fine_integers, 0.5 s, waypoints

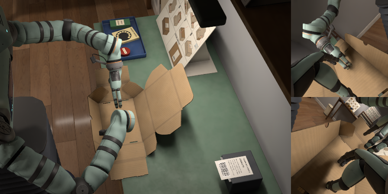R 464 -45 815, 0 0 -100, 3 100 0, 54, tips 13 6 104, 17 73 105, 4 73 105. L 471 56 898, 0 0 -100, -3 100 0, 81, tips 13 13 102, 17 -91 103, 4 -92 104. Base. Camera 399 -1007 2095, 12 65 -75, 98 -19 -1
46430,-4523,81471,502,31372,77,5379,1293,625,10447,1733,7271,10492,350,7257,10510,47136,5612,89848,-457,31401,-6,8060,1259,1264,10247,1740,-9098,10312,359,-9185,10406,0,0,0

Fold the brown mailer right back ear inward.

46531,-4634,80602,435,31414,20,5716,989,438,10437,1695,7303,10519,232,7837,10720,46906,5300,87631,-461,31404,-46,6788,1263,32,10480,1736,-7904,10551,364,-8011,10484,26,-26,2
